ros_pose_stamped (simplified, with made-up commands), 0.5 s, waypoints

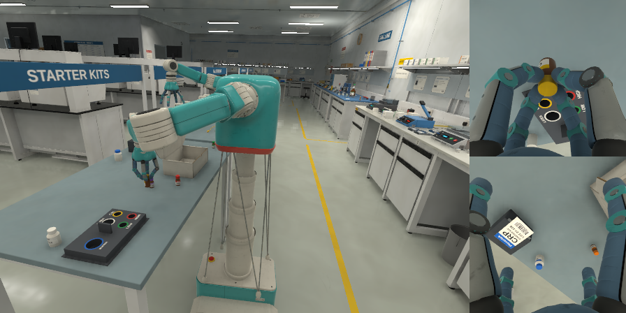R 476 -325 316, 0 0 -100, 0 100 0, 126, tips 0 -73 123, 72 0 123, 0 72 123, -72 0 123. L 369 299 127, -1 0 -100, -95 -30 0, 14, tips 0 15 123, 15 0 123, 0 -13 123, -13 0 123. Base. Camera -31 1073 538, 7 -93 -36, -99 -10 4
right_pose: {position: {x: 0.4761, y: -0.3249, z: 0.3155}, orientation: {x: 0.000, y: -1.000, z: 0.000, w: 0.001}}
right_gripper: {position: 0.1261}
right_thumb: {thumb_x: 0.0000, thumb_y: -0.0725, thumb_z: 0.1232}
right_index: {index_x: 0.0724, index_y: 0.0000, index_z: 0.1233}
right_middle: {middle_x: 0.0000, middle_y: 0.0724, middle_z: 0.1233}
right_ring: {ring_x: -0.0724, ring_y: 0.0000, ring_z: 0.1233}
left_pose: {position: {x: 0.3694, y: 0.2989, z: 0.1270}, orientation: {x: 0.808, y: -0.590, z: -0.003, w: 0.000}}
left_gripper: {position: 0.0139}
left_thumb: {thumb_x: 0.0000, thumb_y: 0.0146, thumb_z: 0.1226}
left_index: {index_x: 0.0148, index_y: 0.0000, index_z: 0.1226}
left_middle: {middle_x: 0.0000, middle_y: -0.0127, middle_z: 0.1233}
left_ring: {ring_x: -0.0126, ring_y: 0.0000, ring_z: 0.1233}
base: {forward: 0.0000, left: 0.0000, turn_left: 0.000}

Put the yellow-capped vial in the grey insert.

right_pose: {position: {x: 0.4762, y: -0.3251, z: 0.3154}, orientation: {x: 0.000, y: -1.000, z: 0.001, w: 0.001}}
left_pose: {position: {x: 0.4272, y: 0.3942, z: 0.1211}, orientation: {x: 0.897, y: -0.442, z: -0.005, w: -0.002}}
left_gripper: {position: 0.0009}
left_thumb: {thumb_x: 0.0000, thumb_y: 0.0070, thumb_z: 0.1188}
left_index: {index_x: 0.0041, index_y: 0.0000, index_z: 0.1171}
left_middle: {middle_x: 0.0000, middle_y: -0.0002, middle_z: 0.1165}
left_ring: {ring_x: -0.0007, ring_y: 0.0000, ring_z: 0.1173}
